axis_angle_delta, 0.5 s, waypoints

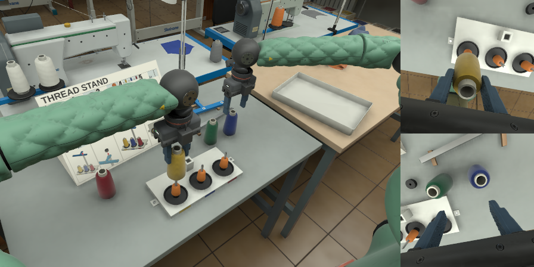R 704 -304 169, 0 1 -100, 1 -100 -1, 72. L 588 19 205, 0 0 -100, -1 -100 0, 45. Base. Camera 164 304 745, 57 -48 -67, -59 -80 8

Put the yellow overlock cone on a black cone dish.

right position: 3.4 -3.5 -2.2; rotation: -0.37 -0.44 -0.82 0.9
left position: 0.0 -0.1 -0.5; rotation: -0.28 -0.36 0.89 0.6; gripper: 4.1
base: 0.1 0.0 0.0
